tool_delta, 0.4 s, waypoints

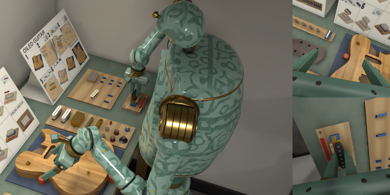R 90 1290 1569, -1 100 1, -95 -1 30, 17. L -210 1185 1007, -65 76 7, 11 1 99, 110. Base. Camera 1341, 7 64 77, 99 -11 0

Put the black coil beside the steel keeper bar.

R500500503500500500483 L500500500 B500500500
